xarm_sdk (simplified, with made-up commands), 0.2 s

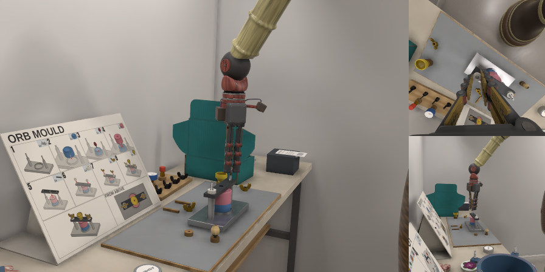R 690 91 964, 1 0 -100, -92 40 -1, 20. Camera -197 811 1259, 80 -57 -19, -57 -82 4
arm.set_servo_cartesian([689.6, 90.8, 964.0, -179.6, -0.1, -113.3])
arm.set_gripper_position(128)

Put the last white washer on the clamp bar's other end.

arm.set_servo_cartesian([689.6, 91.0, 959.1, -179.6, 0.0, -113.3])
arm.set_gripper_position(99)
